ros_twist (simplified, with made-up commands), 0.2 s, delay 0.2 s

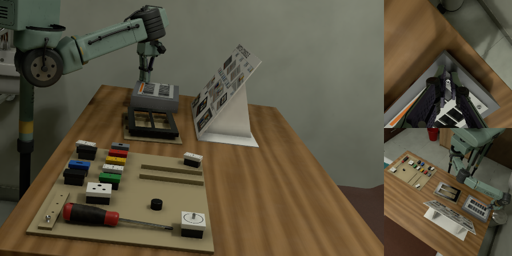R 323 616 68, 0 0 -100, 48 87 0, 7. Base. Camera 939 -1144 454, -21 93 -29, 96 26 14

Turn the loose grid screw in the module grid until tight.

twist: {linear: {x: 0.000, y: 0.000, z: 0.000}, angular: {x: 0.00, y: 0.00, z: 0.00}}
gripper: {position: 0.022}
cmd_vel: {linear: {x: 0.000, y: 0.000}, angular: {z: 0.00}}
